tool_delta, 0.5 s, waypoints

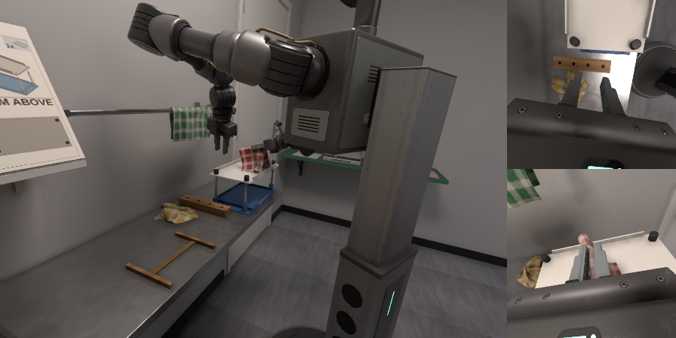R 21 224 1161, -86 31 40, 42 0 91, 10. L -112 203 960, -3 95 33, 81 21 -54, 31. Base. Camera 487, 2 28 96, 100 -7 0

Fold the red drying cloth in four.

R528500491500500500493 L500500500 B500500500
